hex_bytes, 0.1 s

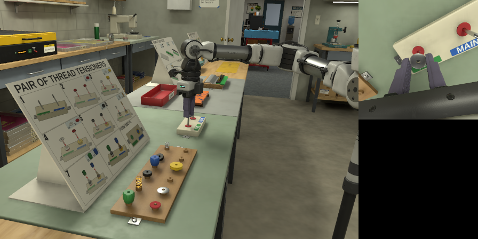R 44 326 1045, 0 100 0, 48 0 88, 25. Camera 399, 1 32 95, 100 -3 0

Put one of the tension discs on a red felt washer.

8067FE823800800800D36
